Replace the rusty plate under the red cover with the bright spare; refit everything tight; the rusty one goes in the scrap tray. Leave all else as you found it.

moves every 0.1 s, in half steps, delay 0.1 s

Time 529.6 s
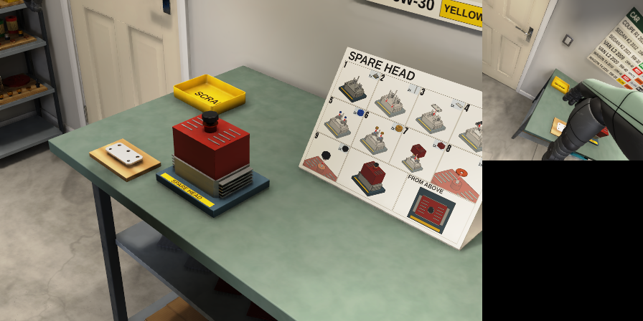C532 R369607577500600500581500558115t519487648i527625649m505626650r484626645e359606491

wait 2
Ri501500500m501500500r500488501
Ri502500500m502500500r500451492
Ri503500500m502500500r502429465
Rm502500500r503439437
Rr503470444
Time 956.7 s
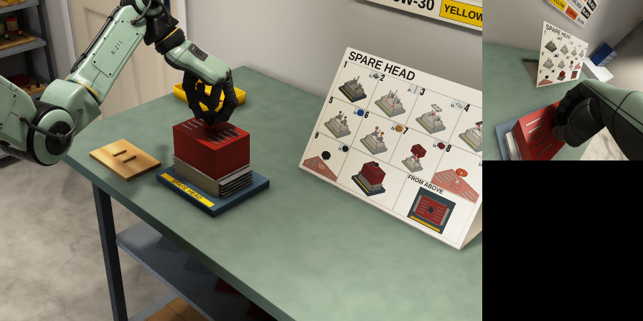C532 R484652538500600500596500471027t519533648i531579650m508580650r486551567e415625471

R498498499501434502500t500499500
R498498499500420500500t500499500i500501500m500501500
R499500498500420500500t500497500i500502500m500502500
R500502500500422500500t500494500i500505499m500505499r500499503
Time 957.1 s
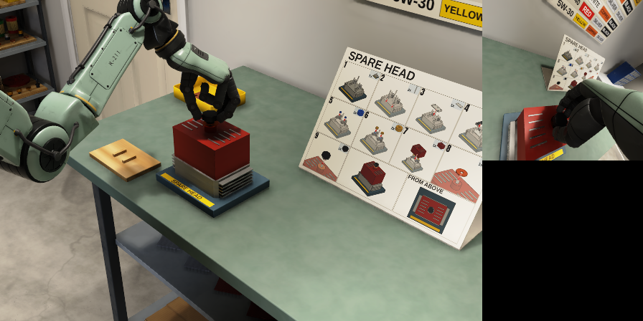C532 R483651538500600500598500519031t519532649i531582650m508582650r486551567e414632460

R500502500502424499500i499506500m500505499r500499506
R501500498502426501500t501497500i500503500r500499506
R501500498501426502500m500501500r500499507
R501500498501424502500i500499500m500499500r500499506
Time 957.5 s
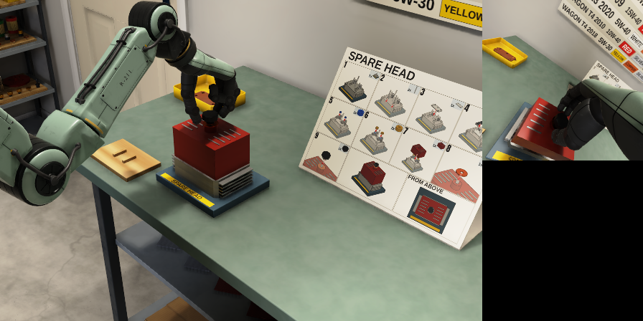C532 R483652538501600500571500571041t519526649i531587650m508587649r486550573e418634453

R502500499501424502500r500499505
R504500499501426502500r500499503
R501502498501424502500
R501500498501422502500t500502500i500499500m500499500
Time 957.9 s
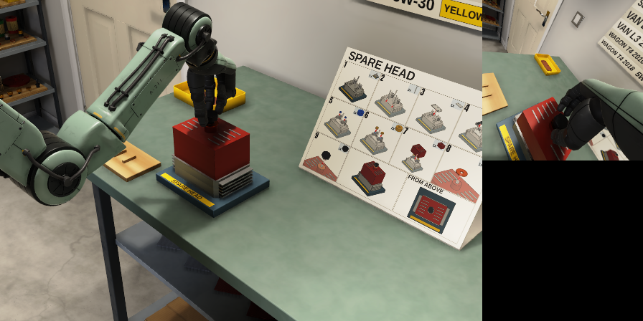C532 R483652538501600500520500598041t519526649i531586650m508586649r486549579e427630453

R502500499501420502500t500505500i500495500m500495500
R502500499499418502500i500492500m500492500
R502500499499420502500t500504500i500496500m500496500
R502500499499428502500t500499500i500496500m500496500
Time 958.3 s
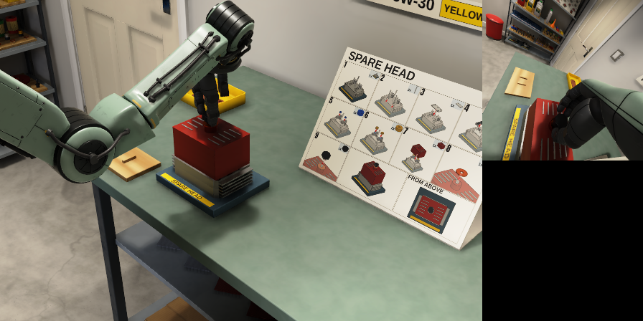C532 R484652538501600500459500591031t520530649i531580650m508580650r486548579e440619459

R500498500499454502500t500504499i500499500m500499500
R500498500499486502500t501513497i499495499m500495498r500500498
R499500498499526502500t502523494i499491497m500492496r500500496
R498500499500558500500t502524493i498489497m500490496
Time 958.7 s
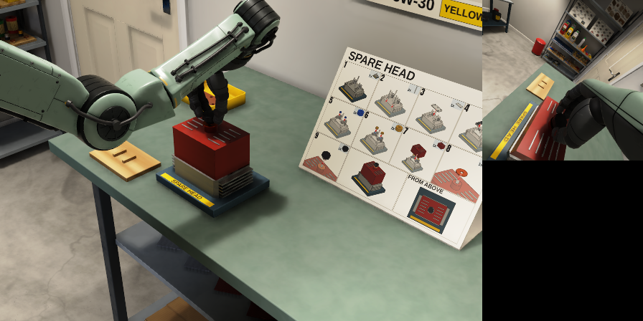C532 R484652538500600500438500578028t520532648i531579650m508578649r486548578e442615462

R498498499500574500500t502524493i498488497m499489497r500500496
R498498499500580500500r500500497
R496500501500582500500t504523493m499489496r500500497
R498500501500582500500r500501497
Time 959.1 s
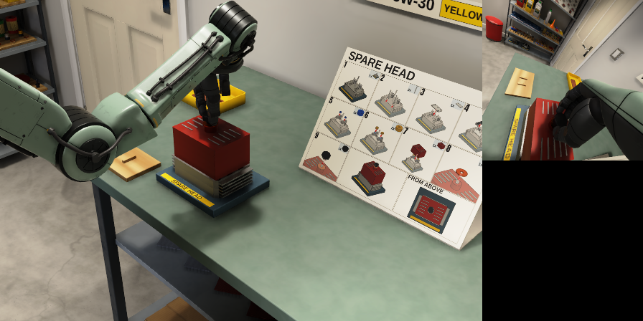C532 R484652537500600500490500599026t518533648i530578650m507578649r486548574e431627454

R498500499500578500500
R496500499499576498500t504524493r500501497
R496500501499576498500
R496500501500578500500i499488496r500501497
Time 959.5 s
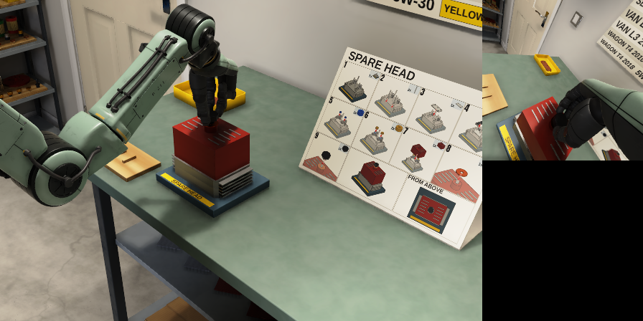C532 R484652537500600500548500588026t518533648i530578650m507578649r486549570e420633452

R496500501498576501500
R496500501498576499500
R496500501498576499500r500502499
R496500501498578501500
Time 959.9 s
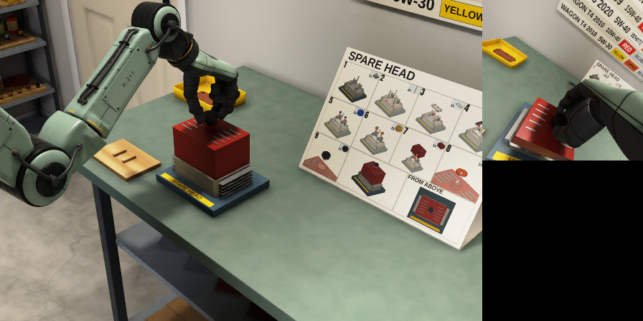C532 R484652537500600501588500547026t518533648i531578650m507578649r486550568e415633457

R497500503498580501500
R497500503498582499500
R499500502498580499500t504519495i498489497m500490497
R498498501498556501500t502508498i499495499m500496499
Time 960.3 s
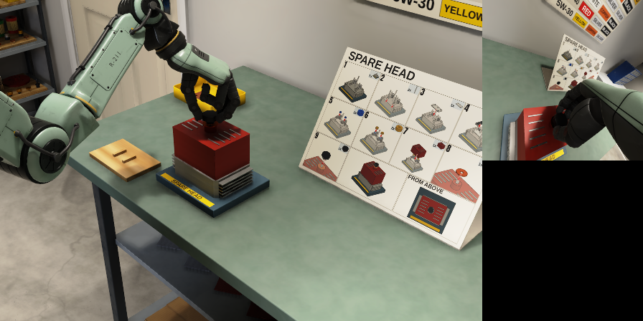C532 R484652538500600501599500488026t519534648i531579650m507578649r486552567e415626469

Rt500499500i500501500m500501500
R498500501498476501500
R498500501500436500500i500501500m500501500
R498500499500420500500t500499500
